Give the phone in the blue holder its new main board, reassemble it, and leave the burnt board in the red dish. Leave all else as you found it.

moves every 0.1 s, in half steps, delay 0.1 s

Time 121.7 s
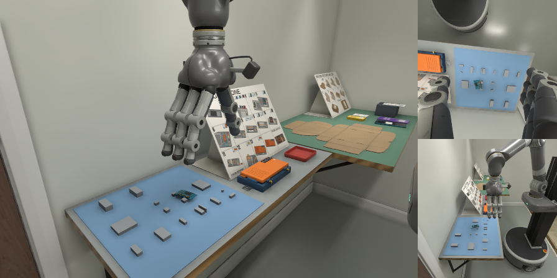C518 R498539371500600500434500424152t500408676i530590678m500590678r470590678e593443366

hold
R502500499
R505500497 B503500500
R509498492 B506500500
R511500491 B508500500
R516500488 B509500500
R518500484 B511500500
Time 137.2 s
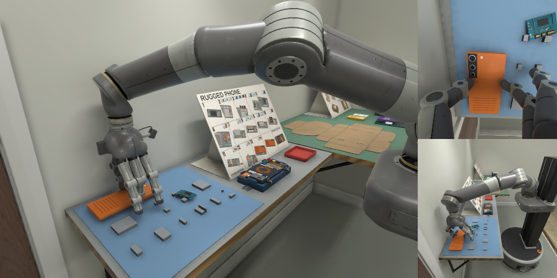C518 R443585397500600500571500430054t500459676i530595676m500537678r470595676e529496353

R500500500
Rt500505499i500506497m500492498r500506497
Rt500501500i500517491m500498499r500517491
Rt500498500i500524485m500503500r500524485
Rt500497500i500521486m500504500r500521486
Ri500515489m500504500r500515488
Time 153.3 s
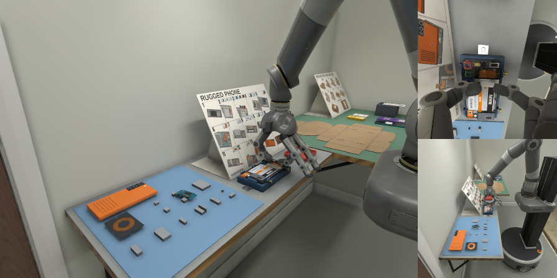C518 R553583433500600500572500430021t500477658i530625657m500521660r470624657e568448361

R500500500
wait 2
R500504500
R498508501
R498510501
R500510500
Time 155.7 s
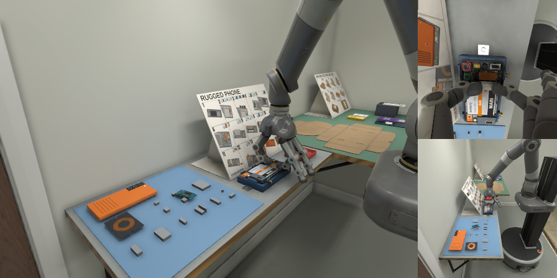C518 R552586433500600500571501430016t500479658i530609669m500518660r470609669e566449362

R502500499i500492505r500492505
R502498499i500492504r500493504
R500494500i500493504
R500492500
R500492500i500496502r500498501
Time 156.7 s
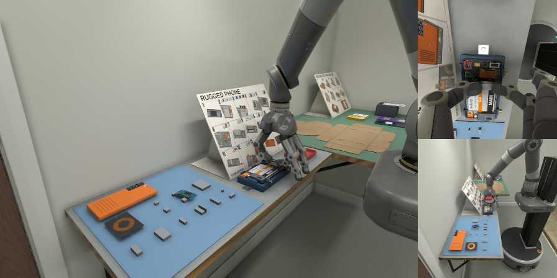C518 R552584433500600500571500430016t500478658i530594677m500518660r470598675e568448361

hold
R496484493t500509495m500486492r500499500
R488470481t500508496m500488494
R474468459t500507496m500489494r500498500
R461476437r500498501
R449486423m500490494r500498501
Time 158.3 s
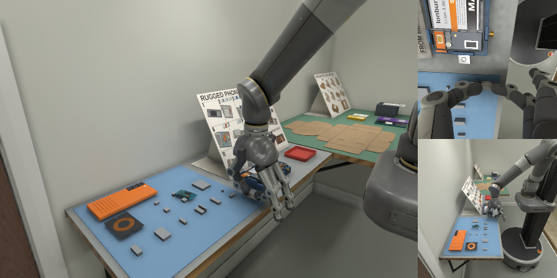C518 R527591393500600500571500430016t500478658i530594677m500518660r470595676e567455332

R500514500
hold
hold
hold
Rt500504498m500493497
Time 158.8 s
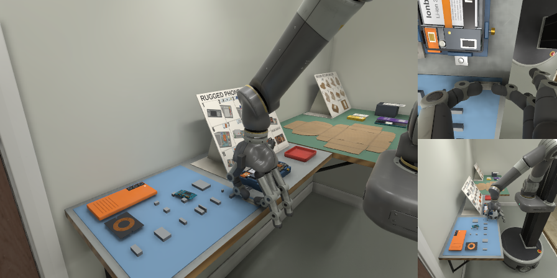C518 R527593393500600500571500430016t500478658i530594677m500518660r470595676e566456333

Rt500502499m500498499
Rt500499500m500501500
Rt500498500m500502500
Rt500497500m500503500
Rt500498500i500510495m500503500r500510495
Ri500517491r500517491
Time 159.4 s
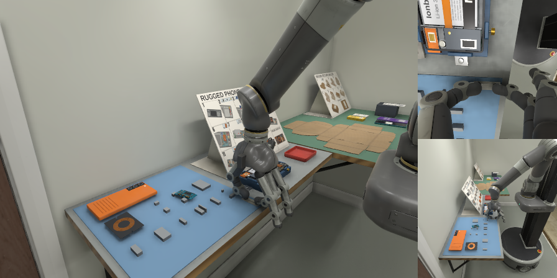C518 R527593393500600500571500430020t500477658i530595677m500520660r470595676e566456333

Ri500517490r500517490
Ri500516489r500516489
Ri500514489r500513490
Ri500512491r500511491
Rr500507494
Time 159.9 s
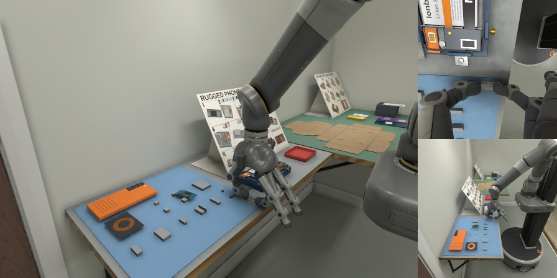C518 R527593393500600500571500430022t500476658i530619662m500521660r470619662e566456333

Rt500501500
R500498500i500501499r500502498
R501490502
R503480501
R510462501
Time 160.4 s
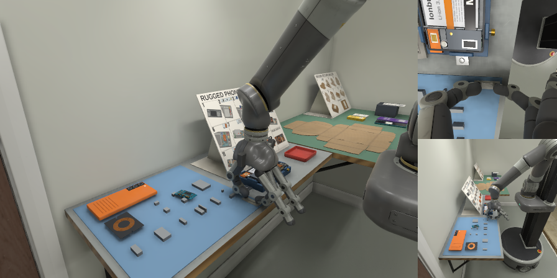C518 R527592393500600500571500430021t500477658i530623658m500521660r470624657e567455333

R518450503i500502498
R519452504
R517464504
R511480503
Ri500503497
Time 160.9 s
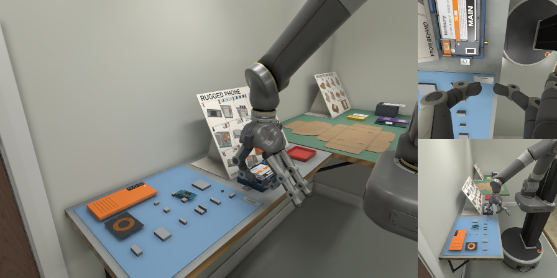C518 R531580394499600500572501430021t500477658i530623659m500521660r470624657e577449333

hold
hold
Rt500499500
Rt500492508m500508507
Rt500473518m500529518
Rt500447520m500547519
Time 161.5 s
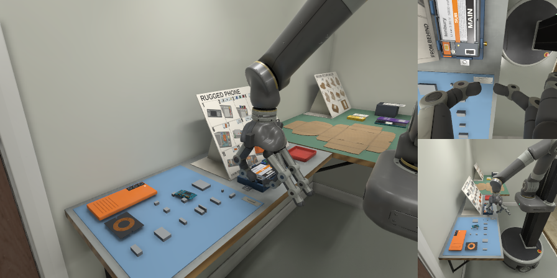C518 R531580394500600500571500430028t500473662i530622659m500525664r470624657e578449333

Rt500444512m500554511
Rt500454501m500538502
Rt500474496m500525497
Rt500487496
Rt500495498
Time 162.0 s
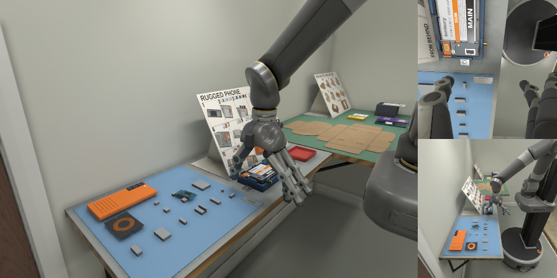C518 R531580394500600500571500430149t500412678i530622659m500584680r470624657e578449333

R500498500t500502499i500502498m500497499
R500492504t500511500m500489500
R503484512t500511500m500489500
R506484525t500511500i500503497m500489500
R509488537t500508499m500489499
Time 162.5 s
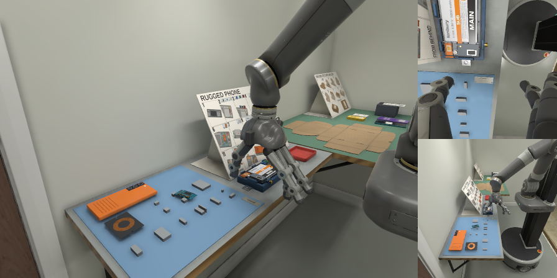C518 R532578396500600500572500430137t500419676i530621660m500579679r470624657e579448334

R511494547t500507500m500489500
R511498552t500506500m500489500
R512500549t500506500m500488500e482496535
R512500545t500507500m500489500e484498531
R508504535t500508500m500489500e486502523
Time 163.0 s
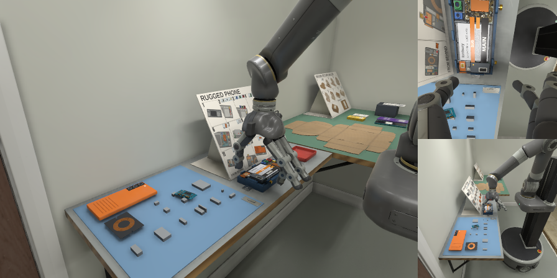C518 R535577409500600500571500430109t500428676i530621660m500561678r470624657e575447343

R506506525t500509500m500488500
R503508512t500509500m500488500
R500508504t500509500m500488500
R501506502t500509500m500488500
Rt500509500m500488500
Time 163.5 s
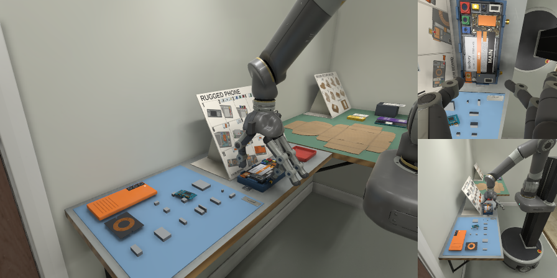C518 R536578413500600500571500430084t500439676i530621660m500546678r470624657e572448345

Rt500509500m500488500
Rt500509500m500488500
Rt500511500m500489500
Rt500511500m500494500
Rt500512500m500496500
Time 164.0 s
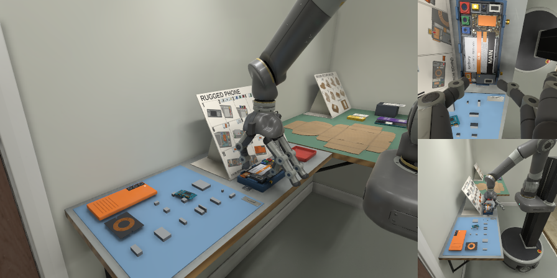C518 R536579414500600500571500430054t500451677i530621660m500529678r470624657e572448345

Rt500512500
Rt500513499
hold
Rt500507498i500502498m500489497r500498502
Rt500503500i500504496m500499500r500501500
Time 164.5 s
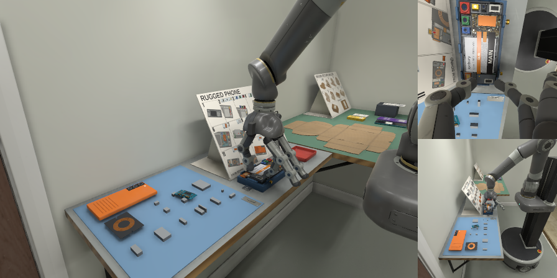C518 R536579414500600500571500430033t500468676i530621660m500525678r470624657e572448345

Rt500504499i500504497m500494498r500500501
Rt500512497i500501499m500486495r500495505
Rt500501500i500504496m500502500r500499500
Rt500500501m500508502
R500502500t500497502r500504496
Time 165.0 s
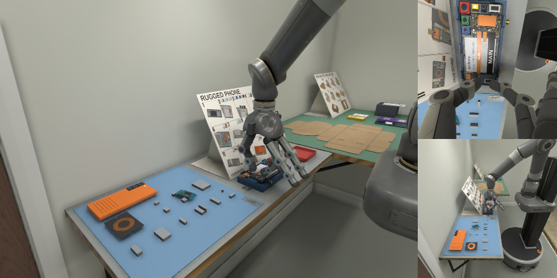C518 R536579414500600500571500430013t500476674i530622659m500513675r470621660e572448345

R500506500m500506502r500503497
R500510500r500503497
R500510500
R500508500r500503497
R500506500r500503497
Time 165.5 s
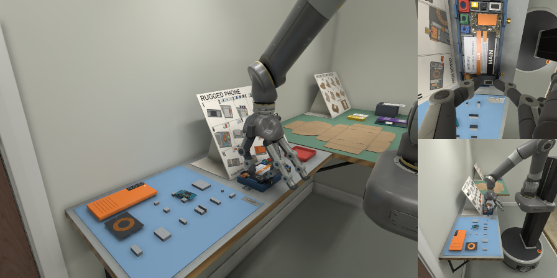C518 R536581414500600500572500430028t500473676i530625657m500524678r470618662e571449346

R500504500r500503497
hold
hold
Rt500507500m500492500r500509492
Rt500502500m500495499
Rt500510497i500495504m500485495r500505495
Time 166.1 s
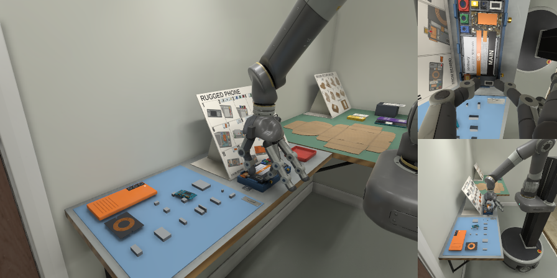C518 R536581414500600500571501430025t500475676i530625657m500523679r470618663e570449346

Rt500516494i500493506m500475489r500499501
Rt500519493i500493506m500473489r500495504
Ri500492506r500494505
Ri500492506r500494505
Ri500492506r500494504
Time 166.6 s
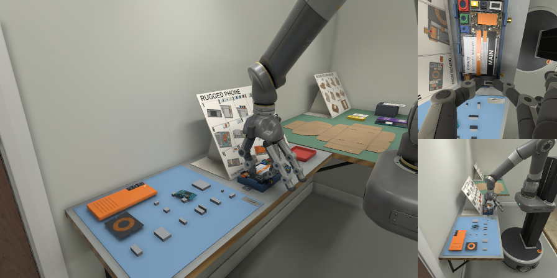C518 R536581414500600500571500430022t500476676i530614665m500521678r470613667e570449346

Ri500492505
R500502500i500492505r500496502
R500500500i500492505r500495503
R500496500i500492505r500494503
R500494500i500492504r500494503
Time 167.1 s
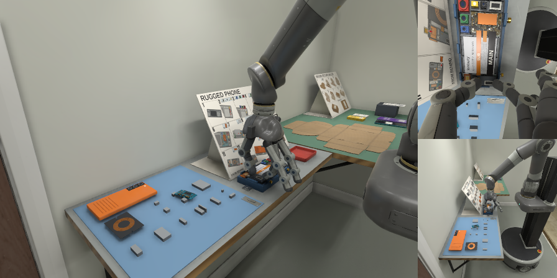C518 R536581414500600500572500430022t500475676i530604672m500521678r470606671e570449346

R500490500
R500486500i500496502r500495503
R500488500i500497501r500495502
hold
hold
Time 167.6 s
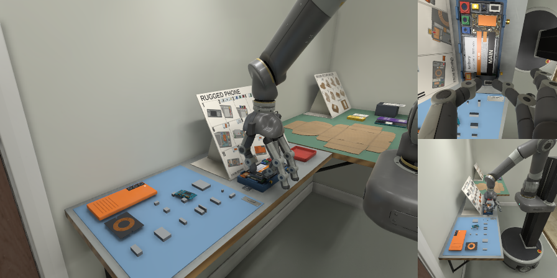C518 R536579414500600500571500430020t500476676i530596676m500520678r470597675e572448345

Rr500498501
hold
R496496493t500515494m500479490
R484490482t500513495m500482492
R469488465t500511496m500484493
R451492448t500510496m500486494
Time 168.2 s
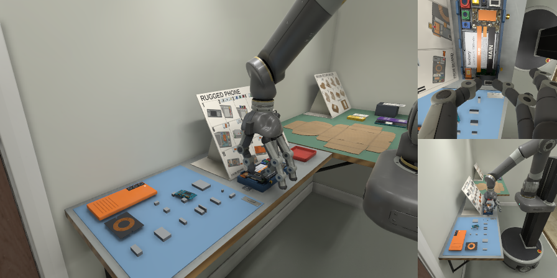C518 R533577411500600500571500430020t500476676i530595676m500520678r470595676e573448344

R438496435t500509497m500487495
R431498425m500488495
R429500422t500508497
R428500423m500488496e490522461
R428500423m500489496e486532455
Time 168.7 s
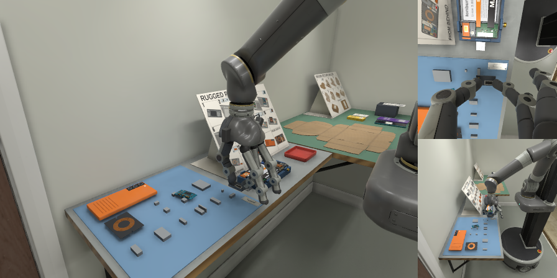C518 R515577391500600501571500430020t500477676i530595676m500521678r470595676e572453331

R428500423t500507498e483544442
R429500422e484544449
R428500423
R429500424e483542461
R428500423e480554453
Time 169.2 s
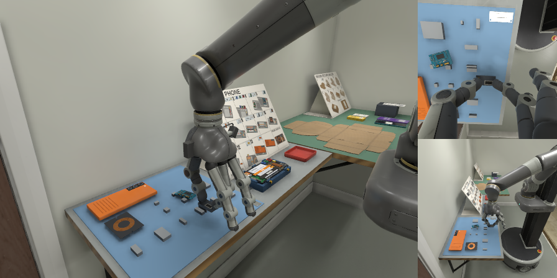C518 R495577370500600501571500430021t500476676i530595676m500520678r470595676e567464317

R429502422e479554459
R429506424e475562461
R436514432e474564467
R448530443e476566470
R464536461e480560475
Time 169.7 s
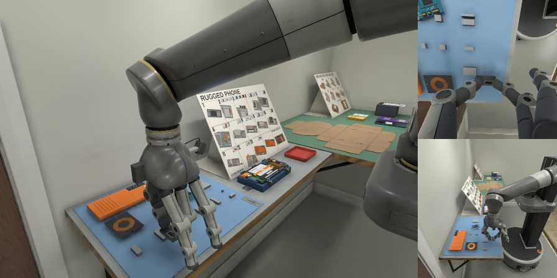C518 R475580348501600501571500430021t500476676i530595676m500520678r470595676e560484304

R482534483m500490496e486540485
R495526496e491520494
R499518503
R501510502
hold
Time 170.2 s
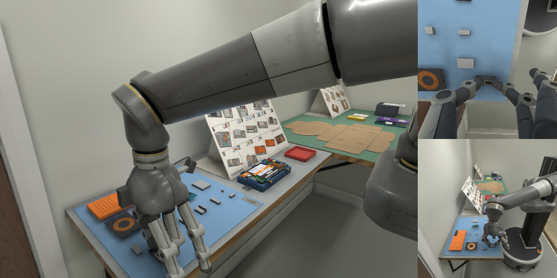C518 R473587346500600500571500430021t500476676i530595676m500520678r470595676e557491302

hold
R500500500
hold
Rt500506498i500502499m500491497r500502499
Rt500503499i500513494m500495498r500513493
Rt500499500i500522487m500501500r500520488
Rt500497500i500520488m500504500r500521487
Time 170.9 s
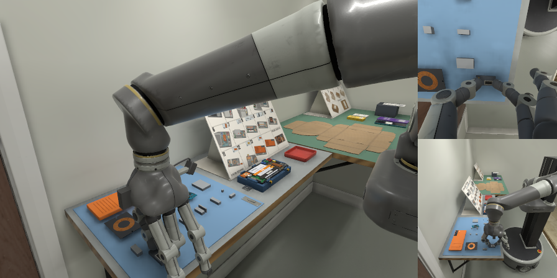C518 R473587346500600500571500430021t500476676i530602673m500521678r470601673e557491302

Ri500516489r500519487
Ri500512491r500513490
hold
hold
hold
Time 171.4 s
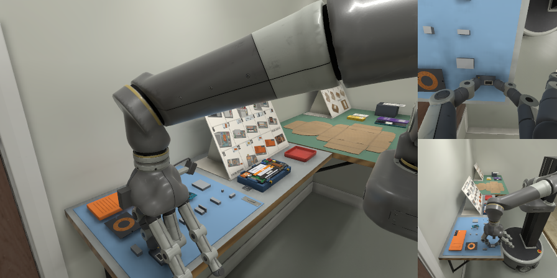C518 R473587346500600500571500430027t500474676i530623658m500524678r470624658e557491302

hold
R501492502500498500500
R502480503500496500500t500496500m500504500
R508468509500490500500t500488500m500512500
R515462516500482500500t500480500m500520500
R530464536500472500500t500479500m500520500
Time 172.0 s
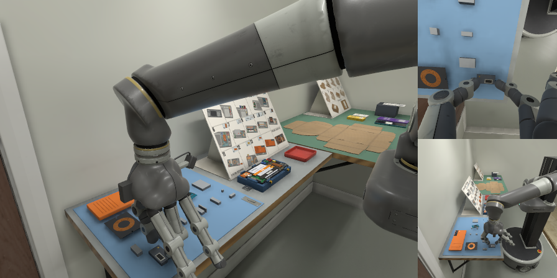C518 R474582347500600500575500434040t500468676i530623658m500531678r470625657e559485304

R543472553500468500500m500514500
R555482565499466498500
R558492565499464498500
R557498568502464499500
R557500568502464499500
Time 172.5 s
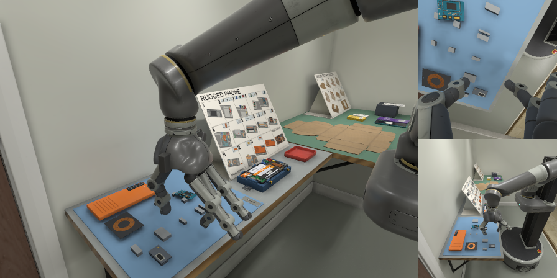C518 R486577361500600499591500459074t500450676i530623658m500548678r470625657e563473310

R557498568502464499500
R557498568502464499500
R559500567500464500500
R559500567499466498500
R557498568501466497500
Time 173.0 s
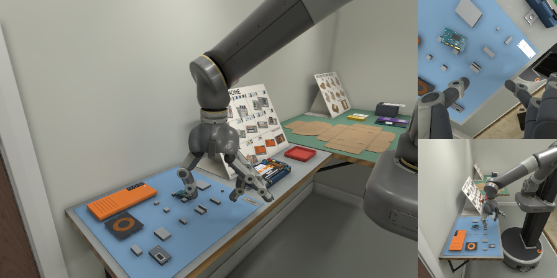C518 R502577379499600500600501494075t500450676i530623658m500548678r470625657e568460323

R557500568502464499500
R559500567502464499500
R559498567502464499500
R557498568500464500500
R557500568500466500500
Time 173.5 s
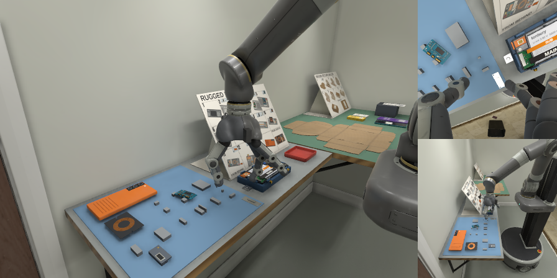C518 R518577398500600500596500529075t500450676i530623658m500548678r470625657e572450338

R557500568502466499500
R558500565502464499500
R556500566502464499500
R555502565502466499500
R547504556500472500500
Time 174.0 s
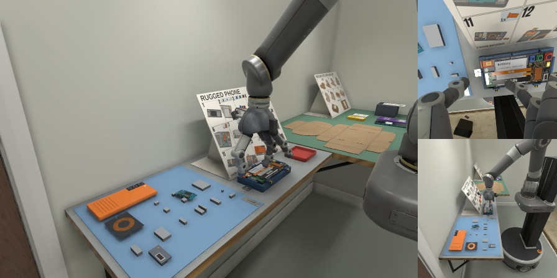C518 R534577417500600500580500560075t500450676i530623658m500548678r470625657e577444355

R537508543500478500500
R524512527502486499500
R510514512502492499500
R502508503
R501502502
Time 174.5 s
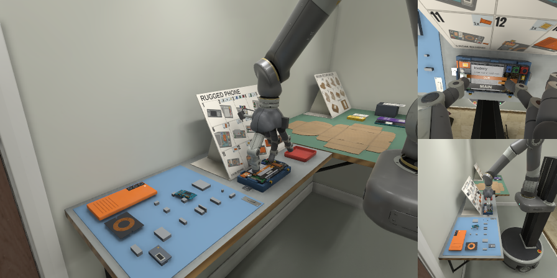C518 R542580427500600500567500574075t500450676i530623658m500548678r470625657e577443363

hold
hold
hold
R500504500
R500510500
R500510500
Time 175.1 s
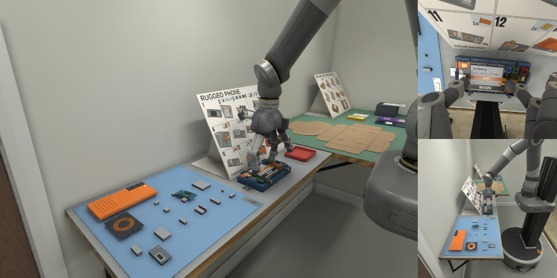C518 R542580427500600500567500574075t500450676i530623658m500548678r470625657e576444363

R500508500
R500506500
R500506500
hold
hold
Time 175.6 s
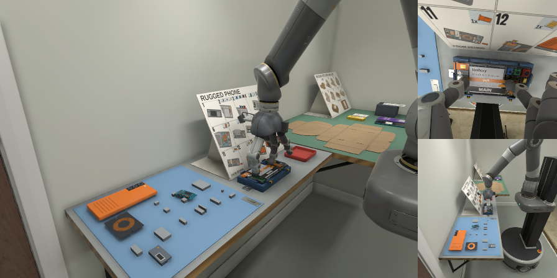C518 R542582427500600500567500574075t500450676i530623658m500548678r470625657e574444364

Rt500504500m500496500
Rt500505500m500495500
hold
Rt500505500
Rt500505500m500495500
Rt500505500m500495500
Rt500505500m500495500
Rt500504499i500501499m500494499r500499501
Rt500511498i500498502m500483497r500494505
Rt500518496i500494505m500473494r500493506
Rt500519496i500491507m500471493r500493506
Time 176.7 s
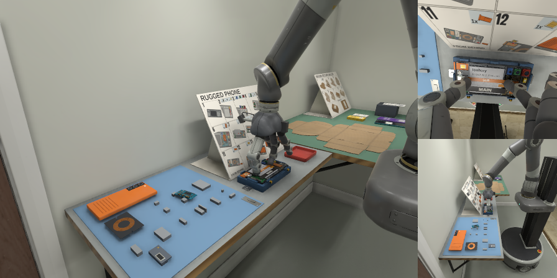C518 R542582427500600500567500574069t500454676i530622660m500546678r470622659e575444364

Ri500491507r500492506
Ri500493505r500492506
Rr500492506
Ri500499501r500492505
Rr500492505
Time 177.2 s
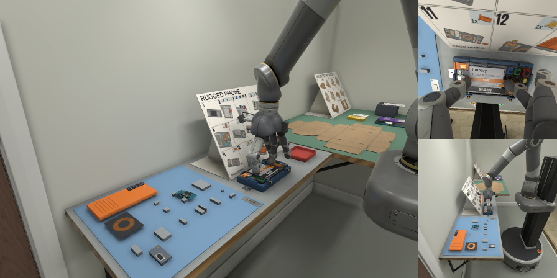C518 R542582427500600500567500574068t500454676i530607671m500546678r470611668e575444364

R500500500r500493504
R500498500r500492504
R500494500
R500490500r500494503
R500490500r500495502
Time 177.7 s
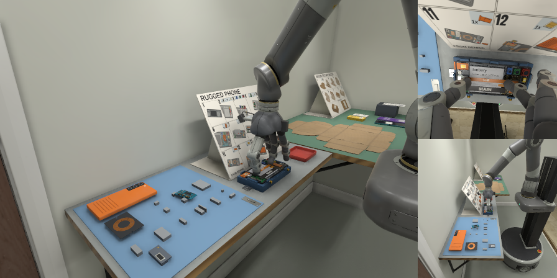C518 R542581427500600500567500574068t500454676i530608670m500546678r470599674e575444364

R500492500
R500494500
hold
hold
hold
R491492489t500516497i500499500m500476495r500499500
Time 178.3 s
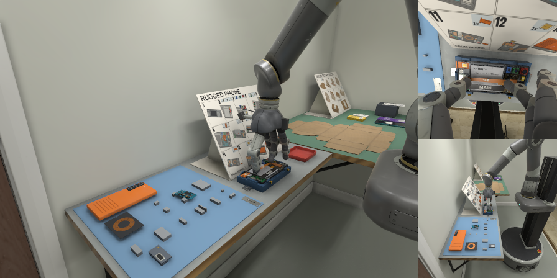C518 R542580427500600500567500574068t500454676i530608670m500546678r470595676e577443363

R480484475t500513498m500481497
R464486454t500511498i500499501m500484497
R453490440t500509499i500495503m500486498
R442496430t500508499m500487498e492506458
R438500423t500507499i500498501m500488498e486512455
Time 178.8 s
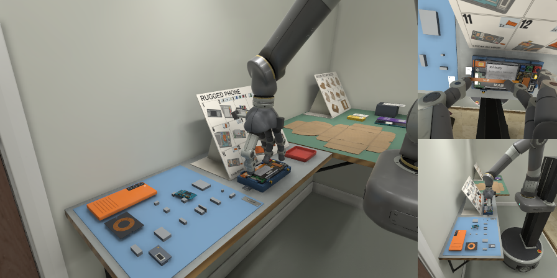C518 R535577418500600500567500574069t500454676i530607671m500546678r470594676e579442358

R435500420i500499500m500489499
R437500422i500499500m500490499
R437500422t500506499i500498501r500501500
R437500422i500497501r500502500
R437500422i500497501m500491499
